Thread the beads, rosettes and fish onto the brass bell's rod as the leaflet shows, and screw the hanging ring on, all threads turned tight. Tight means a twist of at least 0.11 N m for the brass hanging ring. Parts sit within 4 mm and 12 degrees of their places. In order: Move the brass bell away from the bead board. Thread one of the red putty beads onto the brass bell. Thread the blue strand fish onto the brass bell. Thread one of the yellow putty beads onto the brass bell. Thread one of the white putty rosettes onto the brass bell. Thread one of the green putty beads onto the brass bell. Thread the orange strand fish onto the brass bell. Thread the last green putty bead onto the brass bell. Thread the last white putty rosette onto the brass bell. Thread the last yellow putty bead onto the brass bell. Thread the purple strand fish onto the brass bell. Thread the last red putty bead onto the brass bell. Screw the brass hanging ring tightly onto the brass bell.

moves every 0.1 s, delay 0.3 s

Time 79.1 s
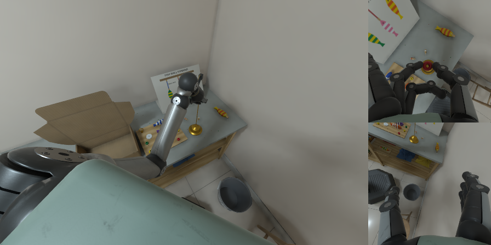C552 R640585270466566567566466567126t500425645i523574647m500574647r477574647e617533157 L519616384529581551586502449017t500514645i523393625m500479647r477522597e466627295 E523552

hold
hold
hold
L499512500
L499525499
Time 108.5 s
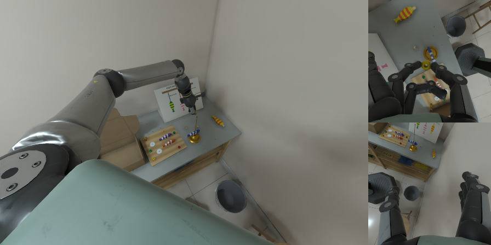C552 R640585270466566567566466567126t500425645i523574647m500574647r477574647e617533156 L516644386534594501498502400017t500511644i523397628m500476647r477522597e431564344 E523552

L499507499
L499506499
L498504499
L498501499
hold
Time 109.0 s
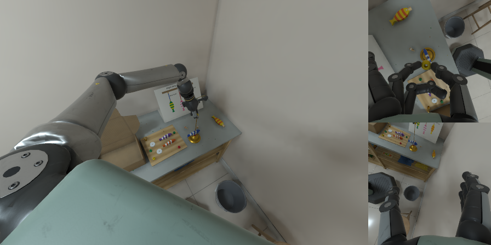C552 R640585270466566567566466567126t500425645i523574647m500574647r477574647e617533156 L518647382534594501498501400017t500511644i523397628m500476647r477522597e432566343 E523552

hold
L499513499
L499527499e507510499
L498536499
L498535500500500499500
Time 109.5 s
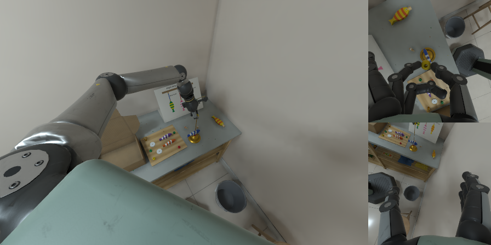C552 R640585270466566567566466567126t500425645i523574647m500574647r477574647e617533156 L518648383534594501498502400017t500510644i523397628m500475647r477522597e432568343 E523552

L498527499500500492500
L497517498500500485500
L495512499500500482500
L495511499500500481500
L496511499500499481500
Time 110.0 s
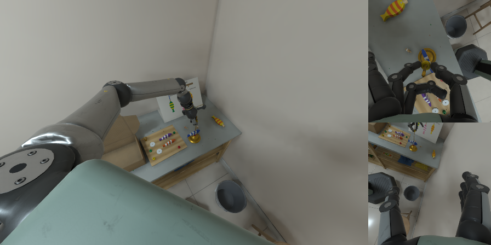C552 R640585270466566567566466567126t500425645i523574647m500574647r477574647e617533156 L518666382541591500498501400017t500510644i523397628m500475647r477522597e429577340 E523552

L497512499500499481500
L497514499500500482500
L497517499500500485500
L498526499500500491500
L498534499e519516497
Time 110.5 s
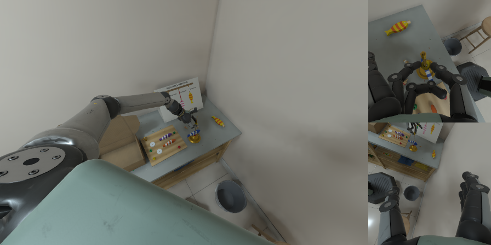C552 R640585270466566567566466567126t500425645i523574647m500574647r477574647e618533157 L518672382569572500499501400017t500510643i523397628m500475647r477522597e419588333 E523552

L499532499
L499524499
L499517499
L499511499
L499505499
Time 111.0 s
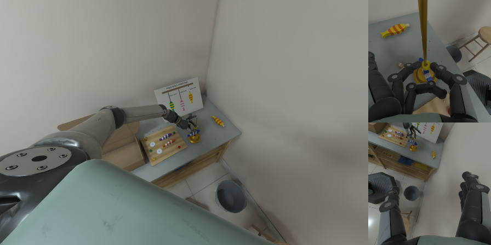C552 R640585270466566567566466567126t500425645i523574647m500574647r477574647e617533156 L518688382577564500499501400017t500510643i523397628m500475647r477522597e426597330 E523552

L498501499
hold
hold
Lt500504499m500495500
hold
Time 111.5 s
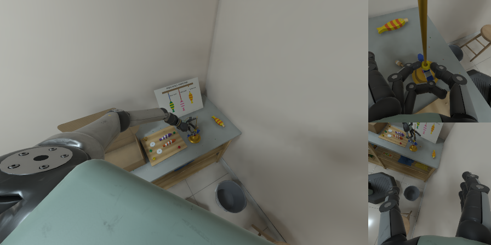C552 R640585270466566567566466567126t500425645i523574647m500574647r477574647e617533157 L518692383577564500499501400017t500510643i523397628m500475647r477522597e428598330 E523552

Lm500495500
Lt500506500m500495500
Lt500509502
Lt500509502
hold
